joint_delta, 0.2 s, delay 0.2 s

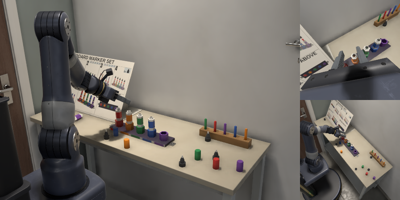R joints -31 17 115 -81 44 -69, 490 84 150, 75 -35 -57, -36 -93 9, 41. Torso joints 454. Base. Camera -555 -839 693, 74 56 -37, 59 -81 -3

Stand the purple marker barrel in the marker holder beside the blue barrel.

R454542373829510193500 B500500500
